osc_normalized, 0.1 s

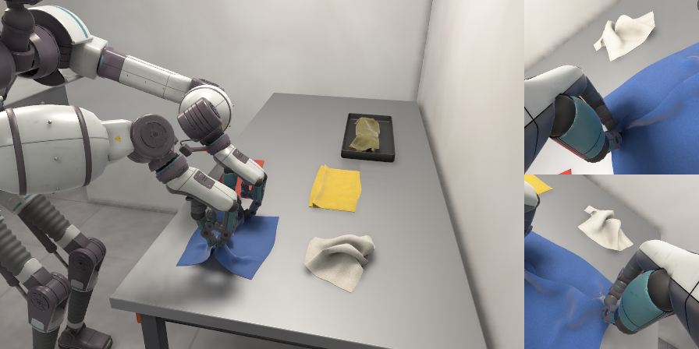R 767 -291 922, -1 1 -100, 100 3 -1, 0, tips 23 48 152, 26 68 154, 9 56 78. L 772 -99 879, -2 -1 -100, -100 -1 2, 0, tips 22 -47 151, 25 -68 152, 9 -56 79. Base. Camera 1038 -983 1435, -22 87 -44, 97 24 0

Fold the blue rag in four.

[0.000, 0.000, 0.000, 0.000, 0.000, 0.000, 1.00, 0.000, 0.000, 0.000, 0.000, 0.000, 0.000, 0.000, 0.000, 0.000, 0.007, 0.000, 0.000, 0.000, 0.000, 0.000, 1.00, 0.000, 0.000, 0.000, 0.000, 0.000, 0.000, 0.000, -0.003, -0.006, 0.000, 0.000, 0.000]
